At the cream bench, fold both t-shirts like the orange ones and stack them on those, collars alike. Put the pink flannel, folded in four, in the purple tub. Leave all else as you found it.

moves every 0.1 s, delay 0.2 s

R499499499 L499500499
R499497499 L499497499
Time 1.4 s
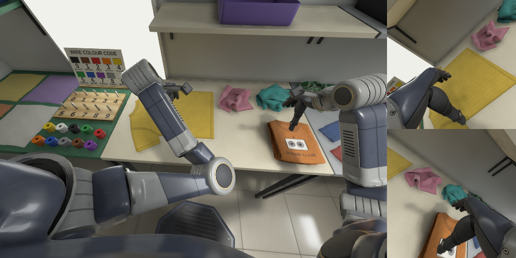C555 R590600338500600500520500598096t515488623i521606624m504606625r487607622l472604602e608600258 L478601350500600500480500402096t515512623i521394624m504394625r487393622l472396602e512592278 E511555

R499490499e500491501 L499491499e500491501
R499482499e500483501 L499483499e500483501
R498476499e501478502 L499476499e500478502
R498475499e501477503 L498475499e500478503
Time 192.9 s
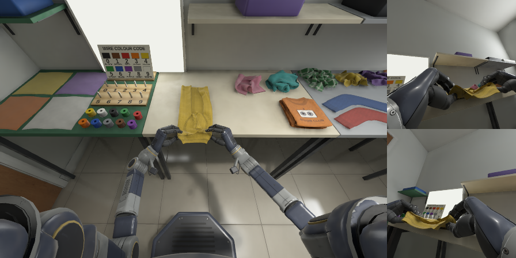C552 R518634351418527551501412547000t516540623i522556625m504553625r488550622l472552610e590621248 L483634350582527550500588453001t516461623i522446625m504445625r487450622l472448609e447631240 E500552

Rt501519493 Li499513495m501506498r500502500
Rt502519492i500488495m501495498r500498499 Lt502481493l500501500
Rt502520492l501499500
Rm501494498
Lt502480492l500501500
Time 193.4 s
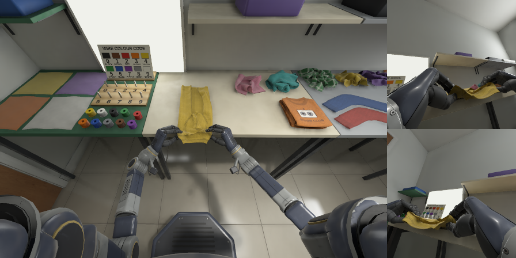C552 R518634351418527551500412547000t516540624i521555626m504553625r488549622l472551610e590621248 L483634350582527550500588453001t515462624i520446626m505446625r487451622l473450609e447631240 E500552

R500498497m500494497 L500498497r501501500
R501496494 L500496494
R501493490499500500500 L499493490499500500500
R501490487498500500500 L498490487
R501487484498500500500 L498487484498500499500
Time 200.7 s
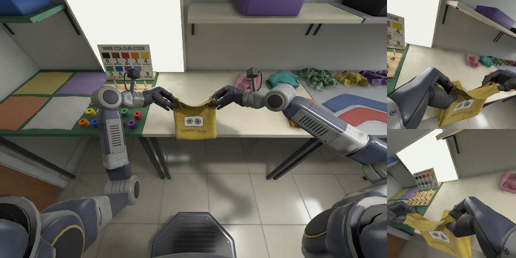C552 R518594357418557496501509600000t516540624i522555625m504552625r488548621l473550610e616575279 L482594356582557494499491400000t515462624i520446626m504447625r488453622l472451609e441621281 E500552

hold
hold
Lt503478491m500506497
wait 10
R499499498 B501500500
R499499496 L500499496 B503500500
R500500494 L500500494 B505500500
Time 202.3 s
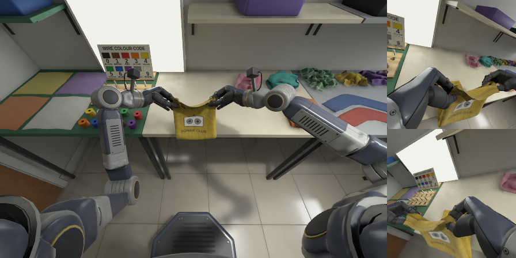C552 R518594357418557496501509600000t516540624i522555625m504552625r488548621l473550610e616575279 L482594356582557494499491400000t515462624i520447626m504447625r488453622l472451609e441621281 E500552

R500500492 L500500492 B508500500
R500499489 L500500489 B510500500
R500499488e504496494 L499500487 B512500500
R500500486 L499500486 B513500500
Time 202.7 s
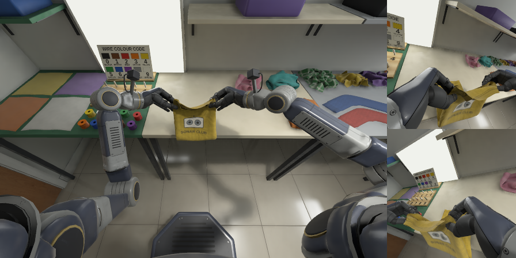C552 R518594355418557496501508600000t516540624i522555625m504552625r488548621l473550610e616575278 L482594354582557495499491400000t515462624i520447626m504447625r488453622l472451609e442622280 E500552

R499500484 L500499485 B514501500
R499500484 L500499485 B515501501
R500499484 L499499484 B515500501
R500499485 L499500485 B515500500
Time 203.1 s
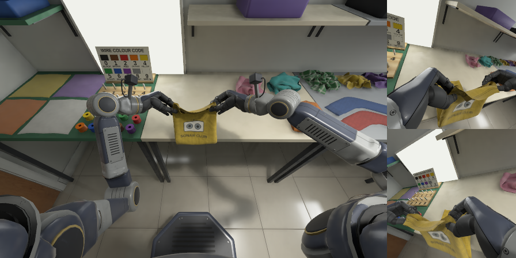C552 R518594350418557496501508600000t516540624i522555625m504552625r488548621l473550610e618574274 L482594349582557495499491400000t515462624i520447626m504447625r488453622l472451609e442624276 E500552

R500499486 L501499486 B514500500
R499499487 L501499487 B512500500
R499500488 L500500488 B510500500
R500499490e502498495 L499499490 B509501500
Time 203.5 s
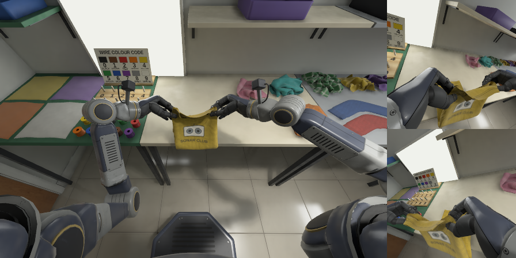C552 R518594343418557496501508600000t516540624i522555625m504552625r488548621l473550610e620575269 L482594342582557495499492400000t515462624i520447626m504447625r488453622l472451609e442626272 E500552

R500499493e502497497 L499499493 B506500500
R499500496 L499500496 B504500500
hold
hold
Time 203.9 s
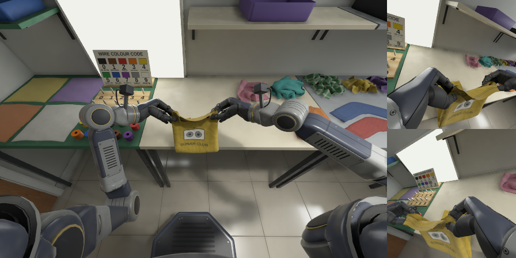C552 R518594340418557496501509600000t516540624i522555625m504552625r488548621l473550610e621575266 L482594339582557495499491400000t515462624i520447626m504447625r488453622l472451609e443627270 E500552

R499499499
hold
hold
hold
